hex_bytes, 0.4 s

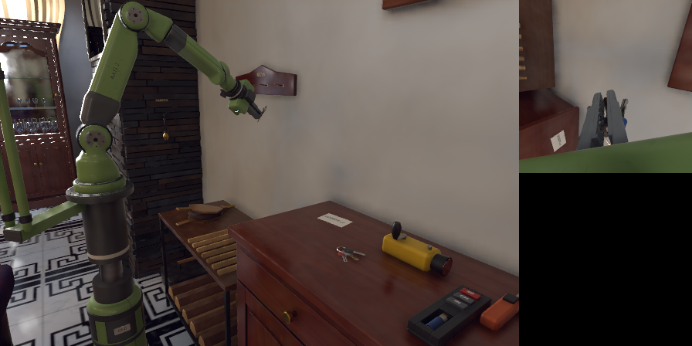R 1 107 1166, 55 62 57, 26 -77 59, 8. Camera 1216, 0 26 96, 100 -1 0

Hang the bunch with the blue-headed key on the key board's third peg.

AA5AF49136B49F6268FF0
